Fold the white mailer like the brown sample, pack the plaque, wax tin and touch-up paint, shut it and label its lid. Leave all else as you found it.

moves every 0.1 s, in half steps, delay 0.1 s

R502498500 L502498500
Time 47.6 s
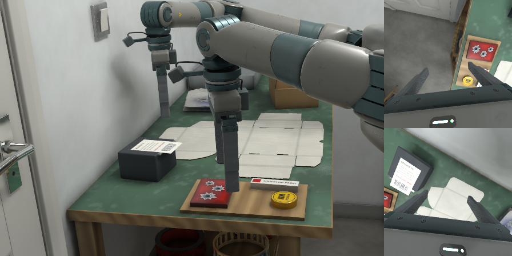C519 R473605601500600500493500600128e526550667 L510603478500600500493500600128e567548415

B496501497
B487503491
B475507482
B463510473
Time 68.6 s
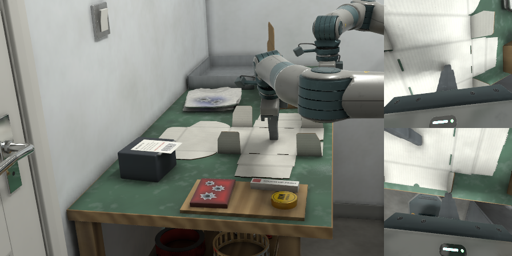C519 R594625624500600500525500597000e642559693 L552635607510591541523458588000e562571497

R448462511500500498500
R438470514500500498500
R431478517
R429490517500500498500
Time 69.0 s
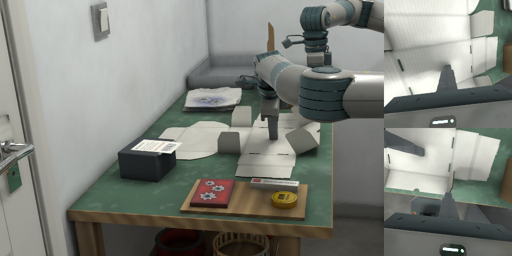C519 R586618626503600499525500597000e639556691 L551635607509591541523458588000e562571497

R431502517
R435514516500500498500
R444522515
R456524512500500498500
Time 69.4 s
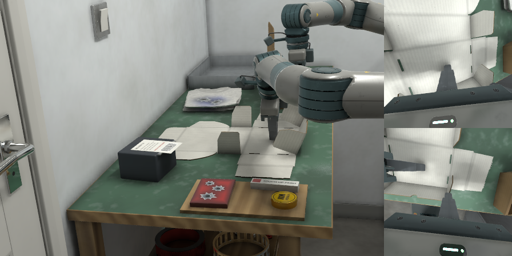C519 R575616629505600499525500597000e633556687 L551635607509591541522458588000e562571497

R473522508
R512502498500500500500e507496505
R544480490499500504500
R538456491501500508500
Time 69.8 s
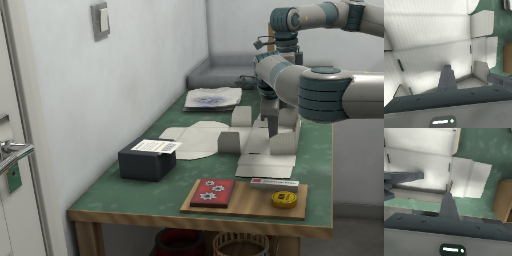C519 R569618630506600499525500597000e630558685 L551635607509591541522458588000e562571497

R510444497503500510500
R492454501
hold
hold
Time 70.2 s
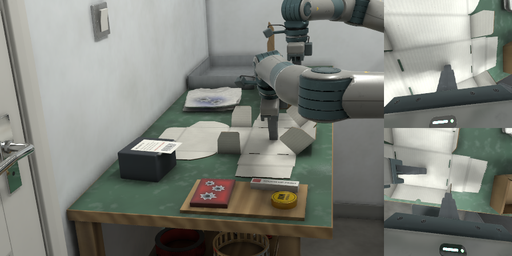C519 R573610630500600500525500597000e634553687 L551635607509591541522458588000e562571497

hold
R493500489498516500540 L503506494
R487500480494532499540 L501488490
R483500474492542499540 L500468486
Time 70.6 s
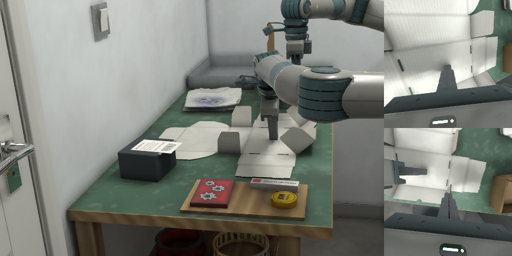C519 R572610630500600500525500597000e634553686 L551634607509591541522458588000e562571497

R484496472492544499536 L498452482
R486496470492546499500e485496488 L490446483498502502500
R486496470492546499500e487492488 L480454485494500503500
R484498472492546499500 L461472487489500505500
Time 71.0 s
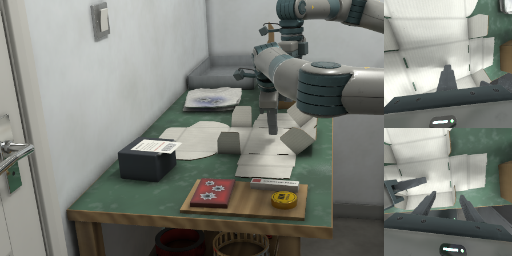C519 R569610625501600494552504585076e632553685 L551628605510591539523460589000e562567495

R481500473492544497500 L451486489487498506500
R481500473490544499500 L445498489487498506500
R482500471490546499500 L443498488487498508500
R484500472492546499500 L443500488487500508500
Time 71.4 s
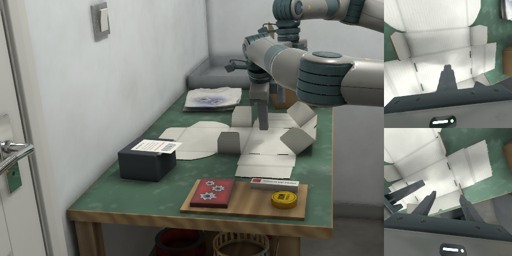C519 R565610620500599489574507567076e630552683 L543625603507594533523467591000e563563499

R484500472492544499500 L443498488485500508500
R484504472490544497500 L443500486485498508500
R484510472488544496500 L443500488487498508500
R486516472485542494500 L445500489487498510500
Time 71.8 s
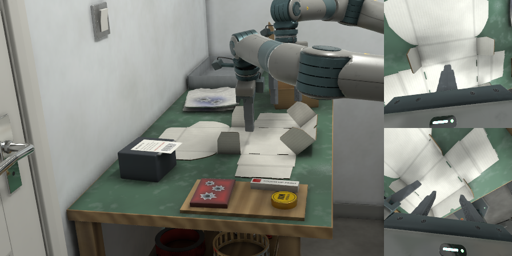C519 R562610615497599484590510543076e628552681 L532625601503597524524476594000e564561507

R486520472481540493500 L443500488487498510500
R486524472479540493500e497524504 L443500488485498510500
R485526474479540493500 L443500488485498508500
R488526472479540493500 L443498488485500508500
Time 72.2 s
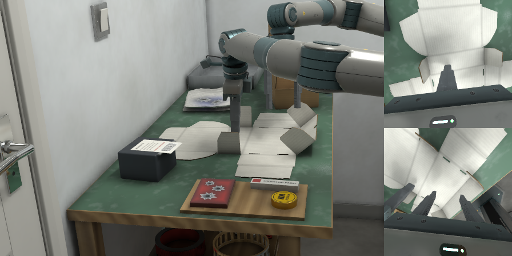C519 R559613611496597476597509520076e627555682 L523625600498599517524484596000e567561515

R488526472479540493500 L443498486487500508500
R488528472479540491500 L446498483487498510500
R485534474479538493500 L451500477487498508500
R488556472485530494500 L460502466489498505500
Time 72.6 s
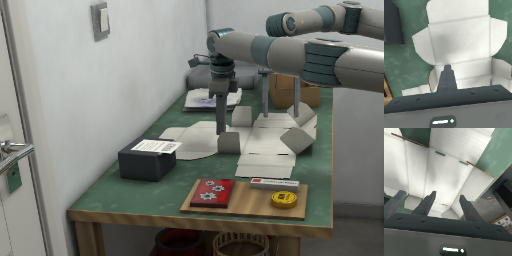C519 R557618607493593465600505494076e628560683 L512625598494599508525494597000e571561528

R490576472490520497500 L472504456494500499500
R493574479 L481506445
R498556486498504500500e491528495 L487506444499500496500
R501540494 L500504458499500496500
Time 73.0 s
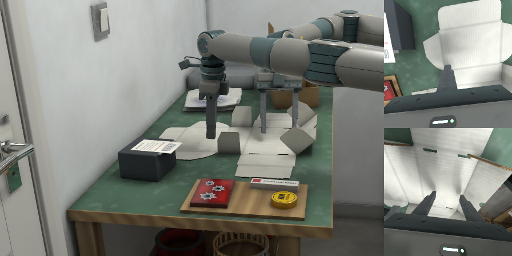C519 R554631602490590458597500476076e627568684 L504626592492600502524500597000e573563532

R502532498 L513500480499500494500
R504532501 L519494491
L523490493
L525478491501500504500
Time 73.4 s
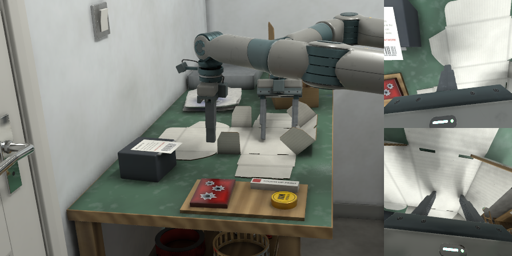C519 R554633601489589457597500476076e627569684 L505626587495600501524500597000e571563528

L532466488501500508500
L542460487503500508500
L552462487503500508500
L561468484503500508500
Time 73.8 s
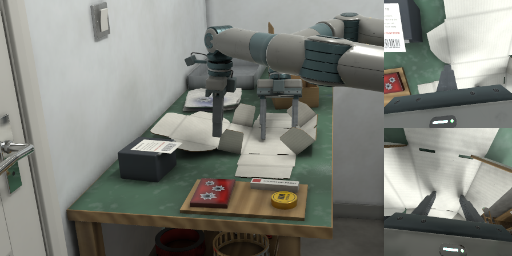C519 R554633601489589456597500476076e627569684 L510621585490600502524500597000e567557516

L567476483503500508500
L569488483503500508500e497466433
L569500483503500508500e498474443
L565510484501500508500
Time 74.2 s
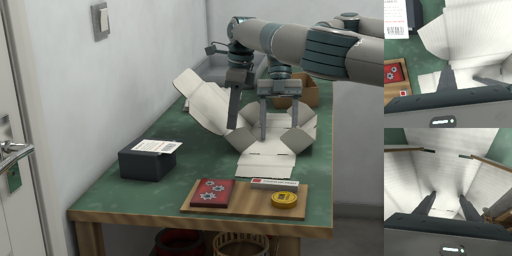C519 R554633601489589456597500476076e627569684 L520616583483598504524500597000e566551502

L554518485501500506500
L534516490
L515512496
L504508499
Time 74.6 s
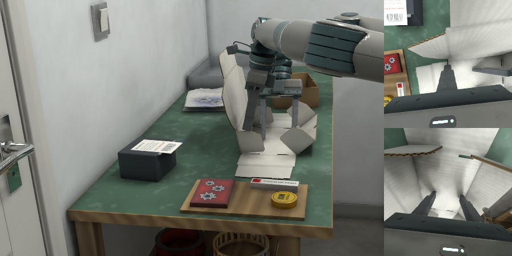C519 R554633601489589456597500476076e627569684 L530617580477597506524500597000e565548494

hold
hold
hold
R507490507
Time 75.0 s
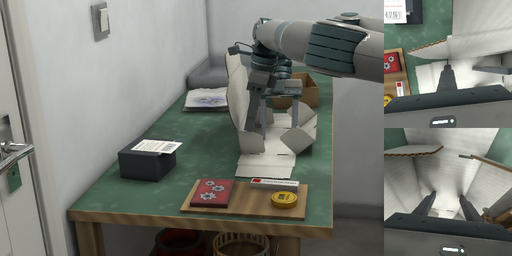C519 R554633601489589456597500476076e627569684 L530617580478597506524500597000e565548494

R510450517504500499500
R516418528512500498500
R525404536521500497500
R533416539531498492500
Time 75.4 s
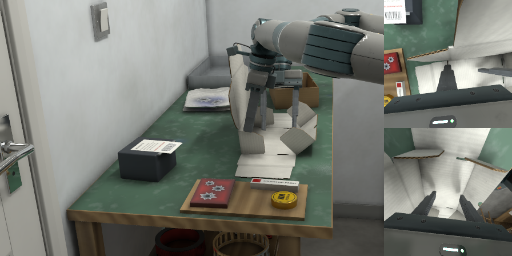C519 R555627604490590459597500476076e628565685 L530617580478598505524500597000e565548494

R539432544538500491500
R540442548542500489500e495422475
R545450555542500489500e501428478
R557464570536500491500e518448498
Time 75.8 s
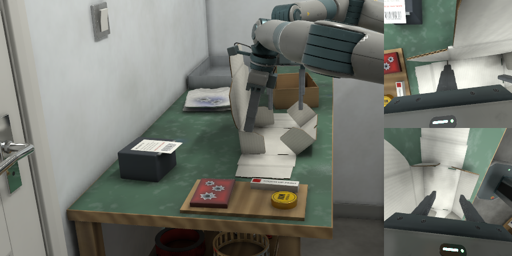C519 R561614612494597478597500476076e629552682 L530617580478597505524500597000e565547494

R568486582529500492500e538474521
R563526575519500494500e540504534
R545560553513500496500
R512552532
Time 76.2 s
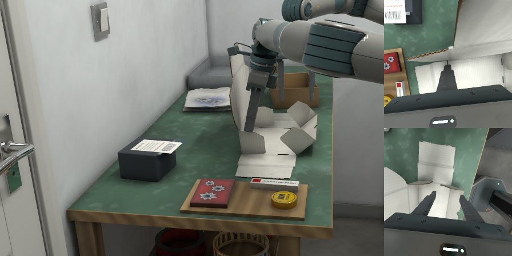C519 R573613626499600498597500476076e635545685 L530617580478597506524500597000e565547494

R479524517
R458496511
R453492508
R450496509
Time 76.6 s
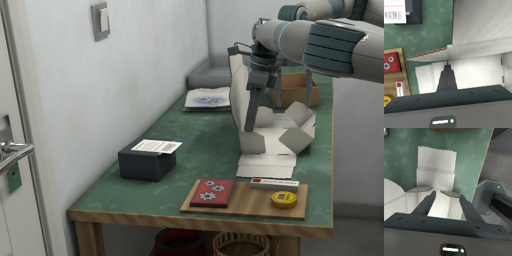C519 R569617630500600499597499476076e635548686 L530617580478597505524500597000e565547494

R452502510
R459508507
R467510506502500502500
R477514503
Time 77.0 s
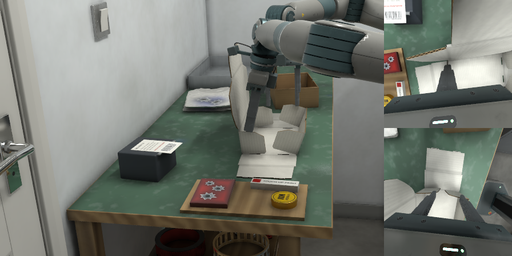C519 R561617632501600499597499476076e630549682 L530617580478597505524500597000e565547494

R484516498500500500500
R490516485
R490518472
R492526473
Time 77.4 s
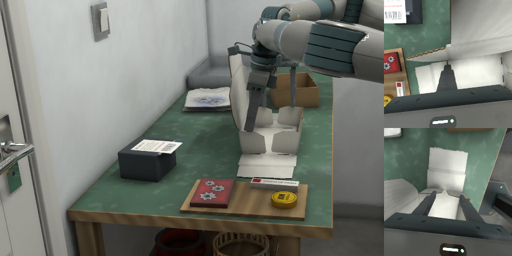C519 R559617631501600500597499476076e628550681 L530617580478597506524500597000e565547494

R494532483
R499532494
R500532498
hold
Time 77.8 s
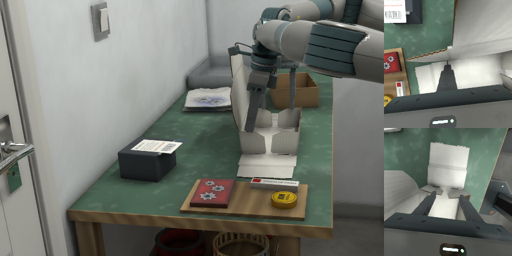C519 R558618628501600500597499476075e626550679 L531617580478597506524500597000e565548494

hold
hold
L504492486496498485500
L512480471492498471500
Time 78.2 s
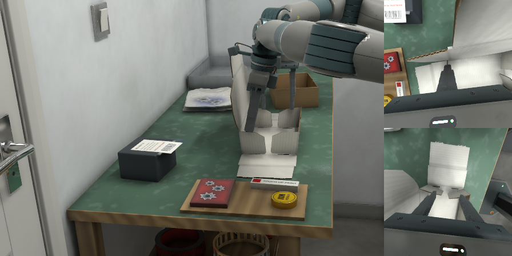C519 R558618628501600500597499476075e626550679 L531617580479598506524500597000e565548494

L517472452493498465500
L518474438494498469500
L514486413494498481500
L510500392
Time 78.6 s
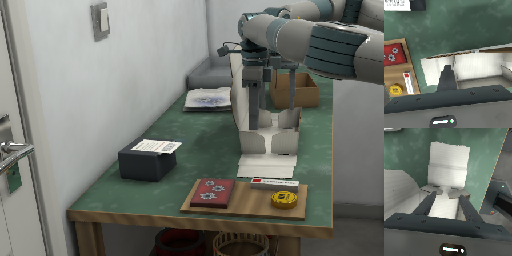C519 R558618628500600500597500476075e626550679 L533613571498600501522500597000e565548492

L508512380
L506522378500500498500
L501540385e511522388
L500558397500500498500e511532403
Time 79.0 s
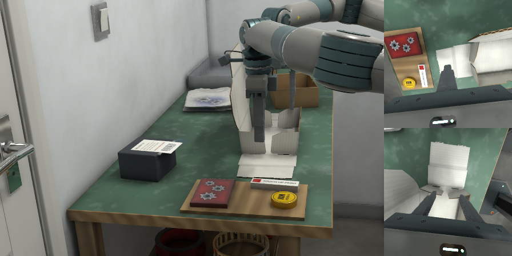C519 R558618628500600500597500476075e626550679 L535616550499600501522500598000e565550473

L498584425e505546432
L498598453e499554460
L499576480e499540480
L499538494500500500500
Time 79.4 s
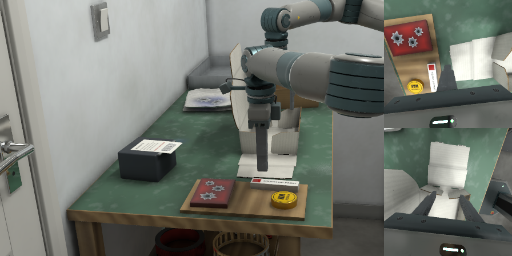C519 R558618628500600500597500476075e626550679 L534631536500600501522499597000e567557459

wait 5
L500500502
hold
hold
L501510506
L502518512
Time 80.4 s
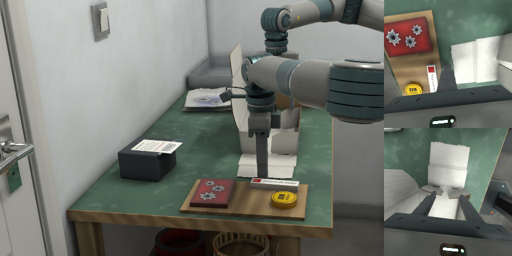C519 R558618628500600500597500476075e626550679 L534633536500600501522499597000e567559458

L504518517
L503508521
L502496516
L501490510
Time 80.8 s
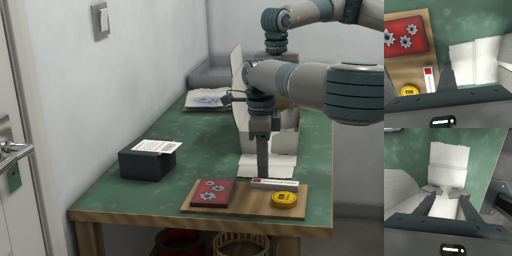C519 R558618628500600500597500476075e626550679 L535636538500600501522499598000e566560460

L501478510
L502468512504500499500
L502458516512500498500
L505452523523500495500
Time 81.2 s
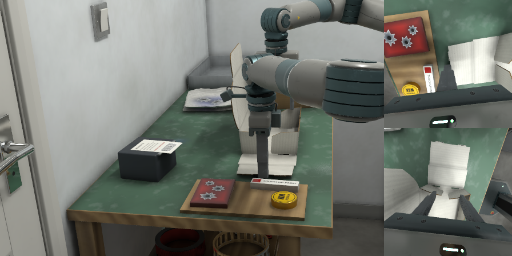C519 R557618628500600500597500476075e626550679 L535633539500600500522500598000e566559460

L506456531531500494500
L509464542533500492500
L509478552531500494500
L512492562527500494500e498518498
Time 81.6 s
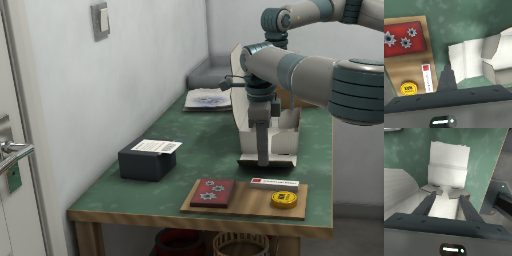C519 R557618628500600500597500476075e626550679 L535626541503599513522487597000e567559455

Re498506500 L515506569521500495500
L514512562515500496500
L510526544510500499500
L505538525
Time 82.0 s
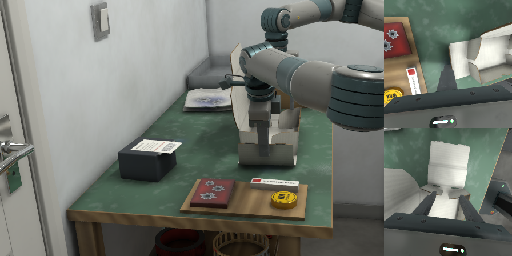C519 R557618628500600499597500476075e626549679 L538624553507596528521471593000e567562456

L501546508
L500546502
L502528502
L501502504
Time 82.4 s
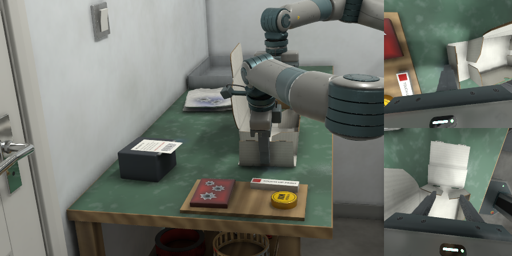C519 R557618628500600499597500476075e626549679 L538630555506595530521469593000e566566456

L502478512
L506460519
L506450527
L507448535
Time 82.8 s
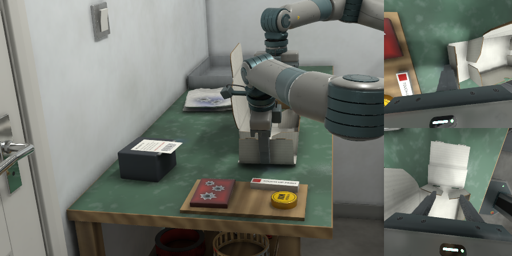C519 R557618628500600500597500476075e626549679 L538629556506595530521469593000e566565457

L511452542
L512456548
L511464552
L511472552
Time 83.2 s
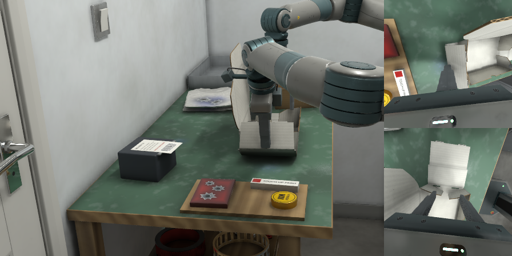C519 R557618628500600500597500476075e626549679 L540621561506595530521469593000e565561462

L509484538e496486532
hold
hold
hold
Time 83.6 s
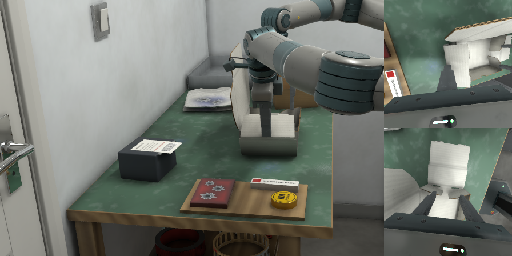C519 R557618628500600499597500476075e626549679 L541617568506595530521469593000e564558468

R503534504500500498489 L500496500502500498540
R503536504 L502492502504500499540
R503534504 L505496523508500497540
L510504546510500497514
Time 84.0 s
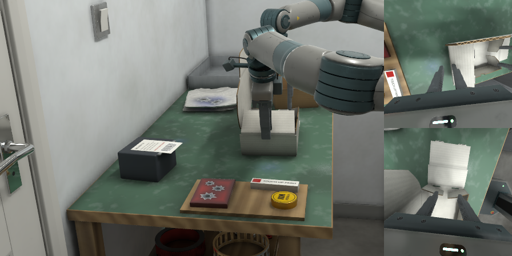C519 R557619628500600499597499476063e626549679 L541616568507595531521468592040e565558467

L513516556504500499500
L511522554496500501500
L510520548485500504500
L509518542479500505500
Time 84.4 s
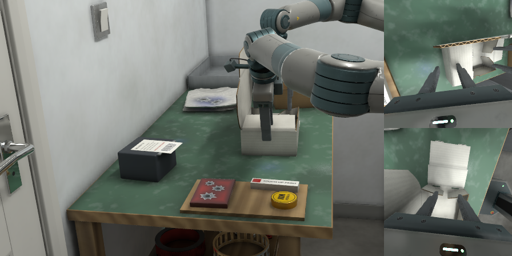C519 R557619628501600500597499476063e626549679 L543617576508594534520465591054e563559472

L508520533473500506500
L505524523469500506500
L502528512467500508500
L499532504469500506500
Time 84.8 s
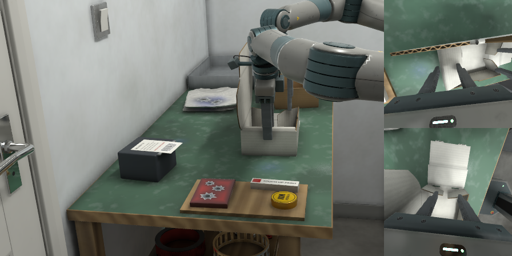C519 R557619628501600499597499476063e626549678 L544620582505597523521477595054e563556486

L499530496473500506500
L498528488477500505500
L495522477485500504500e502496514
L494518471e499498492
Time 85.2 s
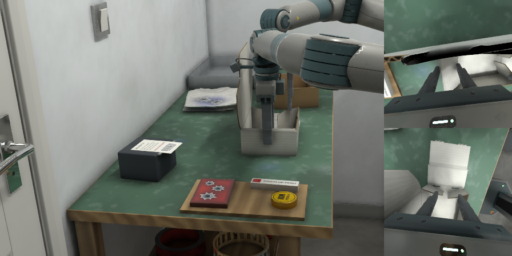C519 R557619628501600499597499476063e626549678 L544626582501600503522497598055e564554497

L493510475
hold
hold
hold
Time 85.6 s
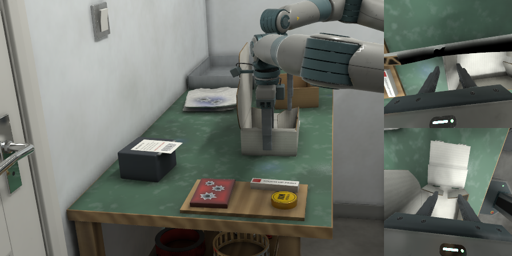C519 R557619628501600499597499476063e626549679 L543628578500600501522499598055e564554496

L500502500498500500460
L500502500498500500460
L500504500500500500460
L497502494498500500482
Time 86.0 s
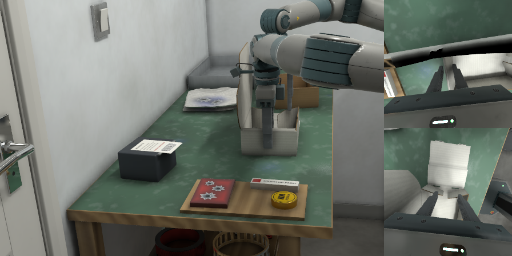C519 R557619628500600499597499476063e626549679 L544629579500600501522499597018e564554496

hold
R503530504
R504514503
R504496503 L500500500500500500500
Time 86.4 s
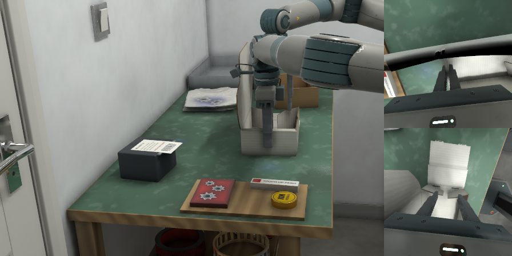C519 R557619628501600499597499476063e626549678 L543629578500600500522500598008e564554496

R504472503
R504452503
R504452499
hold
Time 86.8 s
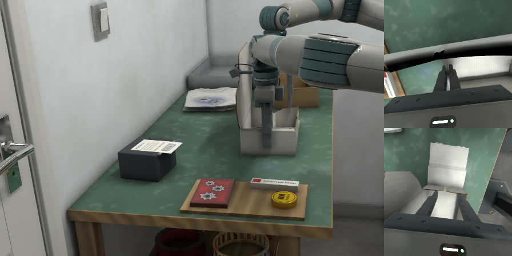C519 R557615629501600499597499476064e626548678 L543629578500600500522500598008e564554496

R503492496 L502500498
R500498498
hold
hold
